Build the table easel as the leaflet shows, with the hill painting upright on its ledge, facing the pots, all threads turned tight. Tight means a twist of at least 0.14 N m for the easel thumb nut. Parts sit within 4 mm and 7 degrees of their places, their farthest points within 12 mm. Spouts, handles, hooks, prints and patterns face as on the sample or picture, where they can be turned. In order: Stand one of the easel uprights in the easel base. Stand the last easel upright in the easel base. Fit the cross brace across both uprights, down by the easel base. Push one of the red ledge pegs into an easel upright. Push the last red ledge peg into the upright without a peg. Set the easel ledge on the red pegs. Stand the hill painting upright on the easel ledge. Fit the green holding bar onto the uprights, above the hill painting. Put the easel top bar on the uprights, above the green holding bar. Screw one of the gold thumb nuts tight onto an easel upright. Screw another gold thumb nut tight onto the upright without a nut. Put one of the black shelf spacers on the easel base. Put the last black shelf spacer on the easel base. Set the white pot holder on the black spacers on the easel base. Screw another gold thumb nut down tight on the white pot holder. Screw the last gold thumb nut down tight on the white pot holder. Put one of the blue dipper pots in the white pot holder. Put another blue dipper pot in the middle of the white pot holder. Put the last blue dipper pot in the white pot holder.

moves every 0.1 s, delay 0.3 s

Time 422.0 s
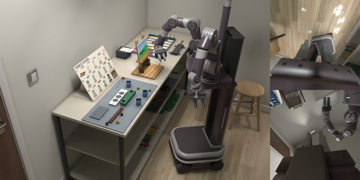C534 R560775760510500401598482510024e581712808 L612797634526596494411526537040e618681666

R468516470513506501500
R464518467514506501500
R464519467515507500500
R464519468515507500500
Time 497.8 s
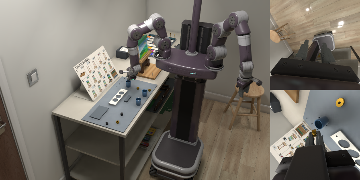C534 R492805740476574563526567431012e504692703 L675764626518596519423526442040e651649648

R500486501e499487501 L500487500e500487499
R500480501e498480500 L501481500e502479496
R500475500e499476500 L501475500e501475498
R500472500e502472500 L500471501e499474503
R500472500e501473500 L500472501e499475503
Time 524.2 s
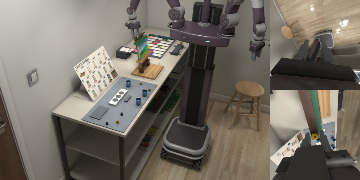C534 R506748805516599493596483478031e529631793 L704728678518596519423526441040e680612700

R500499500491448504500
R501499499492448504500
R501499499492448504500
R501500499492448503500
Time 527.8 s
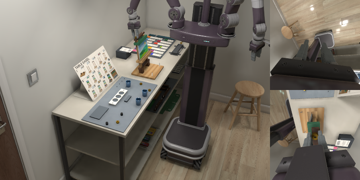C534 R506748805516598493407517532021e529631793 L704728678518596519423526441040e680612700

R500499500507546497500
R500499500508552496500
R501499499508554496500
R501499499508554496500
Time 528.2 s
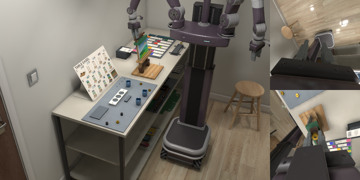C534 R506748805516598493433516572021e529631793 L704728678518596519423526441040e680612700

R501499499508554496500
R501499500509555496500
R501499500509555496500
R500499499508554496500
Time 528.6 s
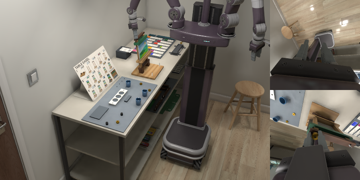C534 R506748805516598493507506600021e529631793 L704728678518596519423526441040e680612700

R500499499508554497500
R501499499509555497500
R501499500509555496500
R501499500508554496500
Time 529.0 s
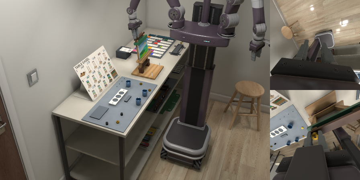C534 R506748805516598493570493571021e529631793 L704728678518596519423526441040e680612700

R500499499508554497490
R500499499509554497500
R501499500509555496500
R501499500508554496500
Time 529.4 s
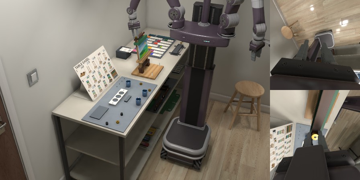C534 R506748805516598493598483488020e529631793 L704728678518596519423526441040e680612700

R501499500508554496500
R501499499509554496500
R501499499508552496500
R501499499506541497500
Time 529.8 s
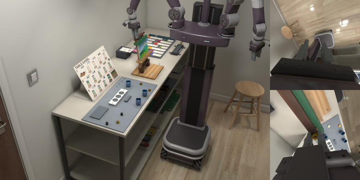C534 R506748805516598493557485419019e529631793 L704728678518596519423526441040e680612700

R501499500504528498500
R501499499502514499500
R501499499501505500500
hold
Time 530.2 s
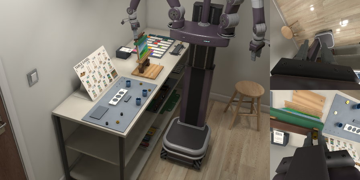C534 R506748805516598493499493400019e529631793 L704728678518596519423526441040e680612700

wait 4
R500499499
hold
hold
R500499499500500500511
hold
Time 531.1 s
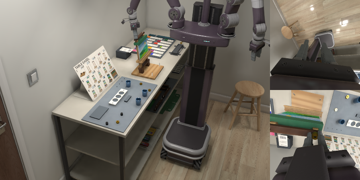C534 R506748805516598494495494400019e529631793 L704728678518596519423526441040e680612700

R500499500499497500500
R501499500496479502500
R501500500493459503500
R501500500492450504500
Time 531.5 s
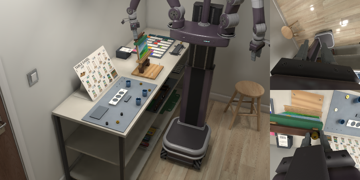C534 R506748805516598493497494400030e529631793 L704728678518596519423526441040e680612700

R500499500492448504500
R500499499492448504500
R500499499492448504500
R501499500492448503500
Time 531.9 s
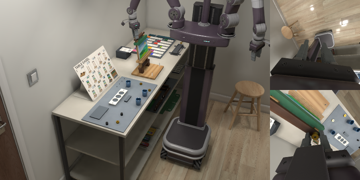C534 R506748805516598493560485421030e529631793 L704728678518596519423526441040e680612700

R501499500492448503500
R501500500492448504500
R501500500492448504500
R500499500492448504500
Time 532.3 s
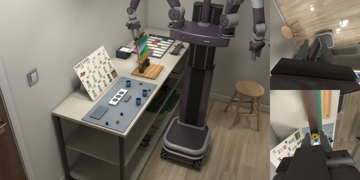C534 R506748805516598493598483488030e529631793 L704728678518596519423526441040e680612700

R500499499492448503500
R501499499492448503500
R501499500492448503500
R500499500492448504500
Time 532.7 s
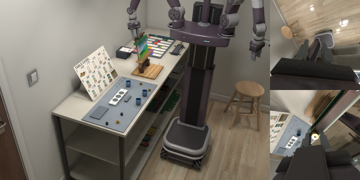C534 R506748805516599493578491561030e529631793 L704728678518596519423526441040e680612700

R500500500492448504500
R501500500492448504500
R501499500492448503500
R501499499492448503500
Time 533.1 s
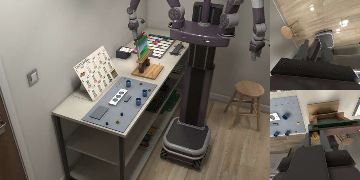C534 R506748805516599493513505599030e529631793 L704728678518596519423526441040e680612700

R500499499492448504500
R500499500492448504500
R500499500492448503500
R501500500492448503500
